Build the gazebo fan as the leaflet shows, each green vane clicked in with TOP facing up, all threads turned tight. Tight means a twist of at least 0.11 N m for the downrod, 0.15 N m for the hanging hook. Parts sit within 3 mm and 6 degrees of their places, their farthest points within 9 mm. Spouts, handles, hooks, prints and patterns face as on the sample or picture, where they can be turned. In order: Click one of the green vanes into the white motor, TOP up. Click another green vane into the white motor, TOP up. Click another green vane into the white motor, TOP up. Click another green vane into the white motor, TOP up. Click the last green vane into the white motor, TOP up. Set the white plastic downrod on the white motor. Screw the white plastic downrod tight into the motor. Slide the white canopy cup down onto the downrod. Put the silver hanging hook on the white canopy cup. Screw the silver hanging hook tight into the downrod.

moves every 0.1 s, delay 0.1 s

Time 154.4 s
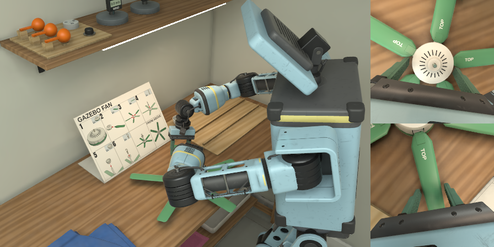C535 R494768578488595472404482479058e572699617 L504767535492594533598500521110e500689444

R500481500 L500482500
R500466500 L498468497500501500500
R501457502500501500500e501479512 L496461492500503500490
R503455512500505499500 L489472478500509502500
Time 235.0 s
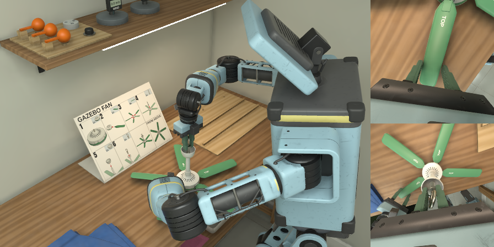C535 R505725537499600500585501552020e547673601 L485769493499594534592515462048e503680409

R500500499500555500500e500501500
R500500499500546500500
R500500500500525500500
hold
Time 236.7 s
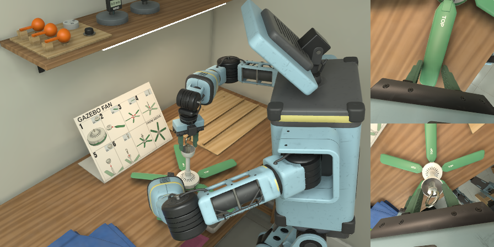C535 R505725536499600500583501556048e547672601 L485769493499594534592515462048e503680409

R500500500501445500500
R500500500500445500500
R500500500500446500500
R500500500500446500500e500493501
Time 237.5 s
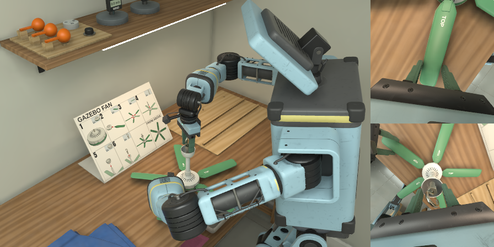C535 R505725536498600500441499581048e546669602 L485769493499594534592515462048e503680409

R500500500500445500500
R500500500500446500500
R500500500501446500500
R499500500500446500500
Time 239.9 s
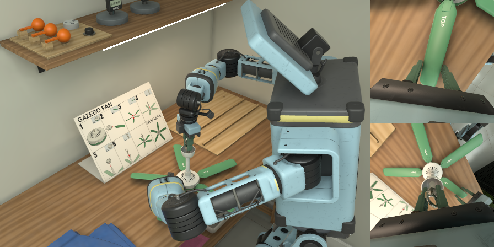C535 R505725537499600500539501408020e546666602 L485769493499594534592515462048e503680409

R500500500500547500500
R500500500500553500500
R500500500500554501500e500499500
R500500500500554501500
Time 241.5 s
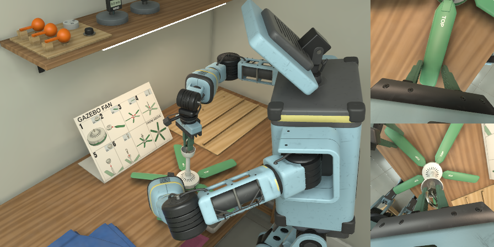C535 R505725536499600500463500593020e546670601 L485769493499594534592515462048e503680409

R500500500500555501500
R500500500500554500500
R500500500500554500500e499501500
R500500500500555500500
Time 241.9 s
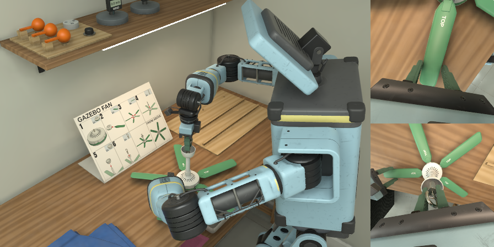C535 R505725536499600500541501591020e547671601 L485769493499594534592515462048e503680409

R500500500500555500500
R500500500500554500500
R500500500500554500500
R500500500500554500500
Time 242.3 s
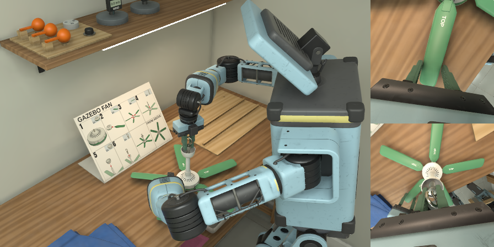C535 R505725537499600500594501533020e547673601 L485769493499594534592515463048e503680409

R500500500501546500500
R500500500501526500500
hold
hold
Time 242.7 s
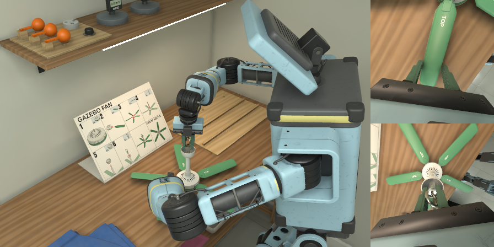C535 R505725536499600500600501491020e547674601 L485769493499594534592515463048e503680409

R500500500500500500528
hold
hold
hold
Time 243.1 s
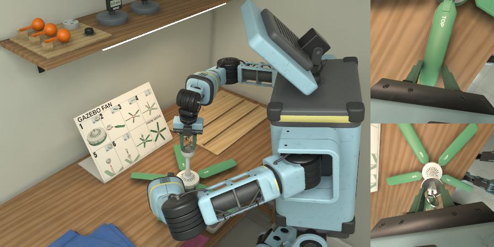C535 R505725536499600500600501491048e547674601 L485769493499594534592515462048e503680409

R500500500500498500500
R500500500500482500500
R500500500500461500500
R500500500500449500500
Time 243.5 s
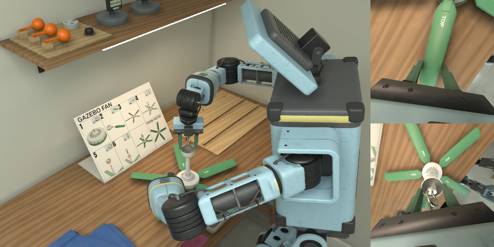C535 R505725536499600500598501519048e547674601 L485769493499594534592515462048e503680409

R500500500500446500500
R500500500500445500500e500492500
R500500500501446500500
R500499500501446500500
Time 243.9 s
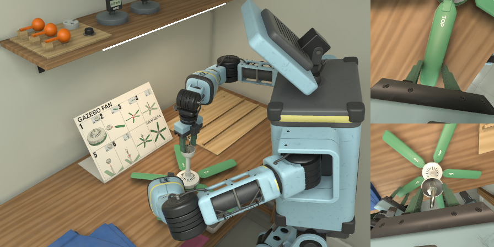C535 R505725537499600500555500584048e547671601 L485769493499594535592515462048e503679409

R501501500500445500500
R500500500500445500500
R500500500500446500500
R500500500500446500500
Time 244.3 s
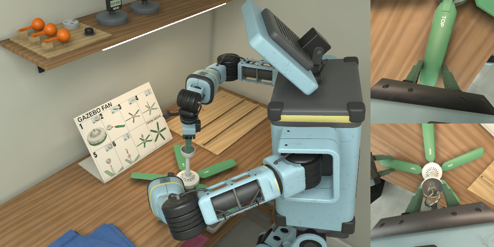C535 R505726536498600500477499597048e546670601 L485769493499594534592515462048e503680409

R500500500500446499500
R500500500500446499500
R500500500500446500500
R500500500500445500500
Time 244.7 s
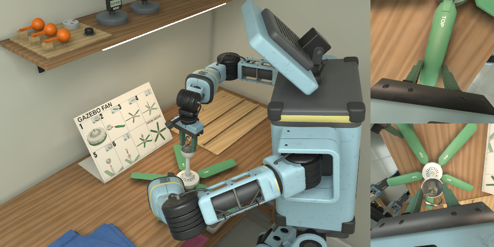C535 R505726536499600500414499551048e546669601 L485769493499594534592515462048e503680409

R500500500500445500500
R500500500500446500500e499494500
R500500500500446500500
R500499500501446500500
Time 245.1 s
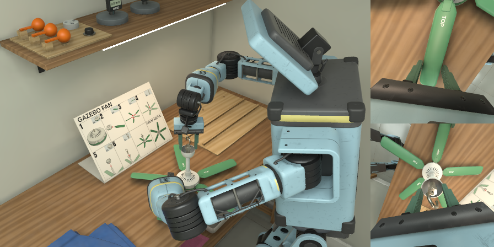C535 R505726536498600500404498473048e546667602 L485769493499594534592514462048e503680409

R500500500501446500500
R500500500500445499500
R500500500500445499500
R500500500500445500500
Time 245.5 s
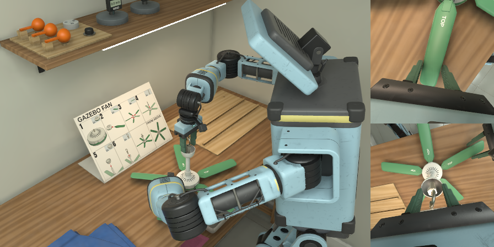C535 R505725536499600500453500412048e546666601 L485769493499594534592515463048e503680409

R500500500500446500500
R500500500500446500500
R500500500500447500500
R500500500501463500500
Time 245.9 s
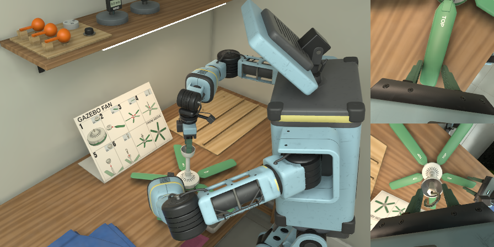C535 R505726536498600500530500405048e546666602 L485769493499594534592515463048e503680409

hold
R499500500500497500500
R500500500500500500460
R500500500500500500460
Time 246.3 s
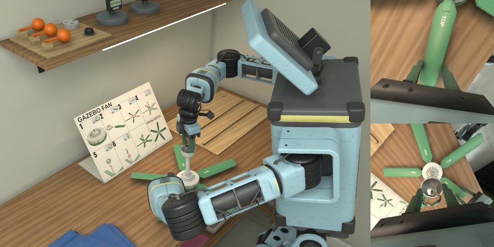C535 R505726536498600500542501409042e546666601 L485769493499594534592515462048e503680409

R500500500500500500460
R500500500500500500490
R500500500500502500490
R500500500500519500490e500497500
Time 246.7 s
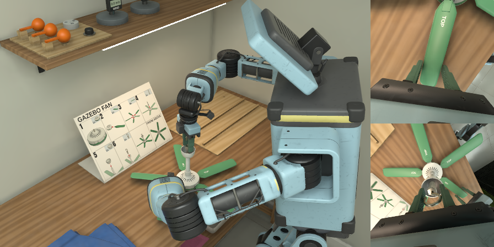C535 R505726536498600500542501409037e546666602 L485769493499594534592515462048e503680409

R500500500500540500500
R500500500500551500500
R500500500500554500500
R500500500500554500500
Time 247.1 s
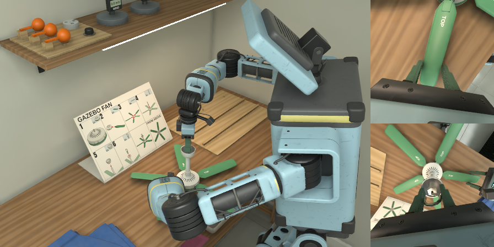C535 R505726537499600500476500403037e546666601 L485769493499594534592515462048e503680409

R500500500500554501500
R500500500500555501500
R500500500499554500500
R500500499499554500500
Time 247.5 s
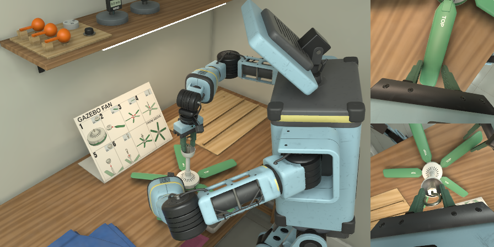C535 R505726537499600500413499450037e546667601 L485769493499594534592515462048e503680409

R500500500500554501500
R500500500500555501500e500499500
R500500500500555501500
R500500500500554501500
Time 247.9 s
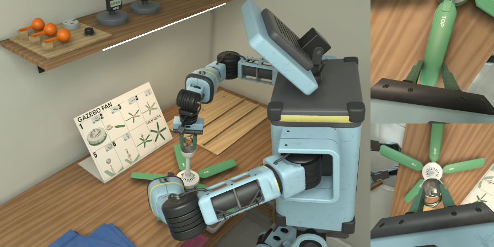C535 R505726537499600500404499528037e546668601 L485769493499594534592515462048e503680409

R500500500500554501500
R499500500500554501500
R499500500500554501500
R500500500500554501500
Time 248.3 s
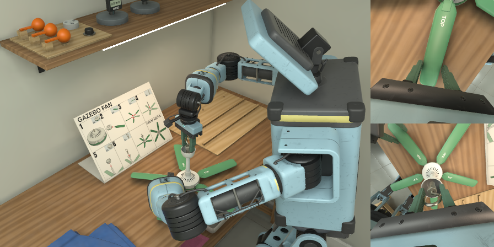C535 R505726536499600500453500588037e546670601 L485769493499594534592515462048e503680409

R500500500500555500500
R500500500500555500500
R500500500500554500500
R501500500500554500500e499500500
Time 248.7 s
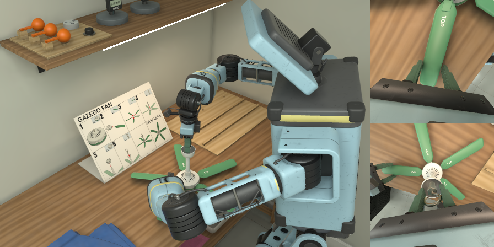C535 R505726537499600500532501595037e547672601 L485769493499594534592515462048e503680409

R501500500500555500500
R500500500500555500500
R500500500500554500500
R500500499500554500500
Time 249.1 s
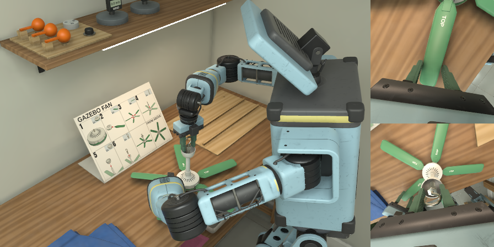C535 R505726537499600500590501543037e547672602 L485769493499594534592515462048e503680409

R500500499500553500500
R500500500500536500500
R500500500500515500500
hold
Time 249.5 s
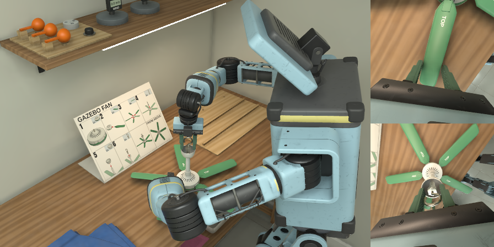C535 R505726537499600500600501492037e547674601 L485769493499594534592515463048e503680409

hold
R500500500500500500511
hold
hold
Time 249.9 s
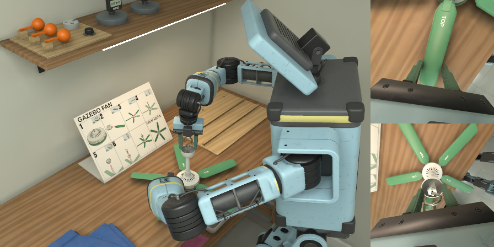C535 R505726537499600500600501491048e547674601 L485769493499594534592515462048e503680409

hold
R500500500500498500500
R500500500500482500500
R500500500500461500500
R500500500500449500500
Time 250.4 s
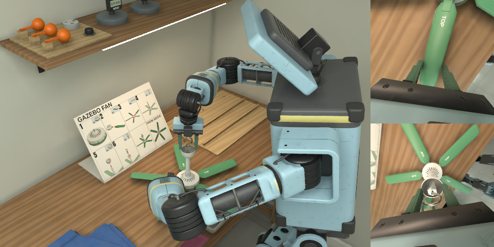C535 R505726537499600500600501510048e547673601 L485769493499594534592515462048e503680409

R500500500500446500500
R500500500500445500500
R500500500500445500500
R500499500500446500500
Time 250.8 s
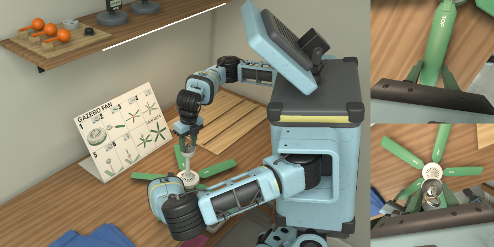C535 R505726536499600500562501578048e547672602 L485769493499594534592515462048e503680409

R500499500501446500500e499492500
R500500500501446500500
R500500500500445500500
R501500500500445499500
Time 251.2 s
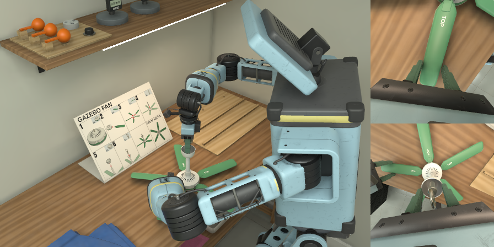C535 R505726536498600500487499599048e546670602 L485769493499594534592515462048e503680409

R500500500500446499500
R500500500500446500500
R500500500500446500500
R500500500500446500500
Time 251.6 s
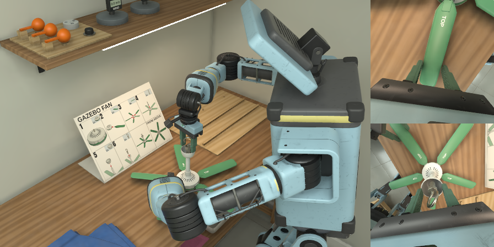C535 R505726537499600500419499559048e546669602 L485769493499594534592515462048e503680409

R500500500500446500500
R500500500500445500500e500494500
R500500500501445500500
R500500500501446500500
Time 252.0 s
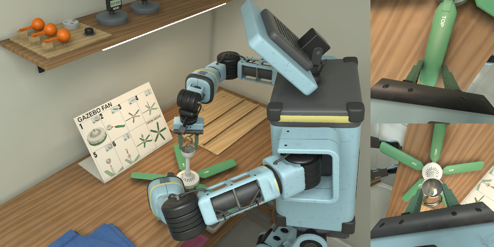C535 R505726537498600500402498483048e546667602 L485769493499594534592515462048e503680409

R500501500500446499500
R500500500500446499500
R500500500500446500500
R500500499500446500500
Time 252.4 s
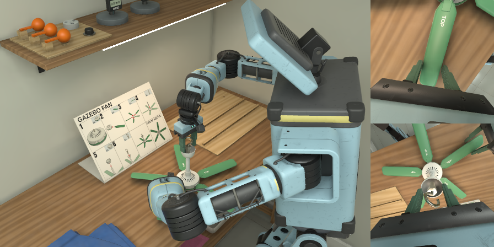C535 R505726537499600500444500417048e546667602 L485769493499594534592515462048e503680409

R500499500500445500500
R500499500500445500500
R500500500501447500500
R500500500501464500500
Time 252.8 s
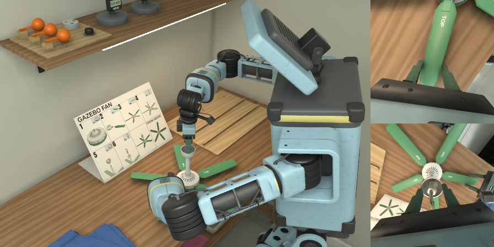C535 R505726536498600500521500402048e546666602 L485769493499594534592515462048e503680409

R500500500500485499500
hold
R500500500500500500460
R500500500500501501460
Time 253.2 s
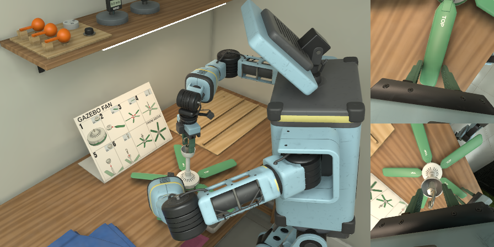C535 R505726536499600500543500410047e546666602 L485769493499594534592515462048e503680409

R500500500500501500460
R500500500500500500500
R500500500500501500500
R500500500500518500500e499497499
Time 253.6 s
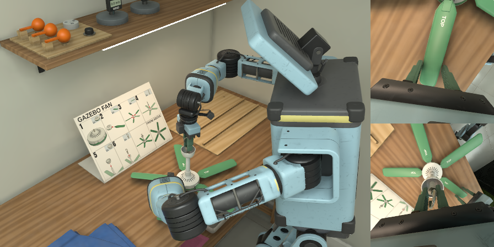C535 R505726536498600500542501409020e546666602 L485769493499594534592515462048e503680409

R500500500500540500500
R500500500500552500500
R500500500500555500500
R500500500500556500500
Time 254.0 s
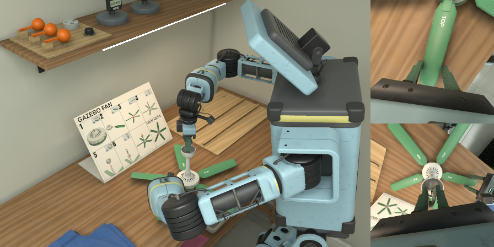C535 R505726536499600500485500401020e546666602 L485769493499594534592515462048e503680409

R500500500500555500500
R500500500500555500500
R500500500500556500500
R500500499500556501500
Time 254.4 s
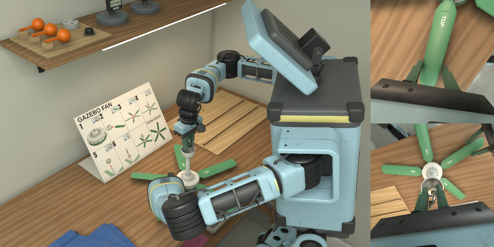C535 R505726537499600500418499443020e546667602 L485769493499594534592515462048e503680409

R500500499500555501500
R500500500500555501500e501500500
R500500500499556501500
R500500500499556501500
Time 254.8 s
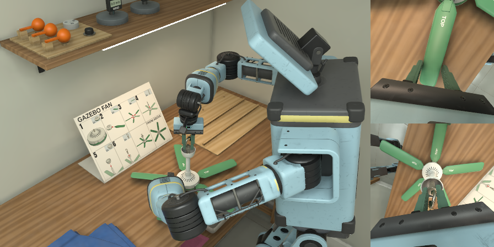C535 R505726536499600500402499522020e546668601 L485769493499594534592515463048e503680409

R500500500500555500500
R500500500500555500500
R500500500500555501500
R500500500500556501500
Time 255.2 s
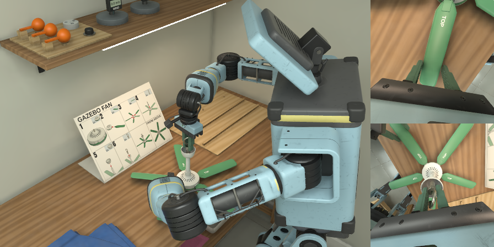C535 R505726536499600500449499586020e546670601 L485769493499594534592514462048e503680409

R500500500500555501500
R500500500500555500500e499501500
R500500500500555500500
R500500500500548500500
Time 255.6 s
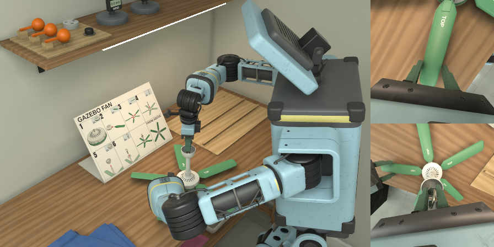C535 R505726536499600500528500596020e546671601 L485769493499594534592515462048e503680409

R500500500500539501500
R500500500500530500500
R500500500500523500500
R500500500500514500500
